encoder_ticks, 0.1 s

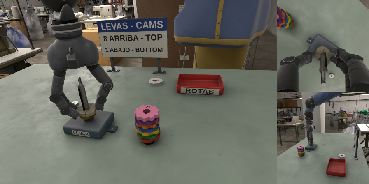R joints 116 14 -131 84 -59 28 -160, 887 -76 69, 0 0 -100, 75 -66 0, 42, tips 0 -32 176, 15 30 178, -15 34 178. Torso joints 624. Camera 1140 293 315, -70 -54 -46, -58 81 -8
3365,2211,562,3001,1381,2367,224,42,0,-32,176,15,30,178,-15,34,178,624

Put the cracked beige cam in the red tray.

3366,2212,562,3001,1380,2367,225,27,0,-20,173,15,20,176,-15,24,176,625
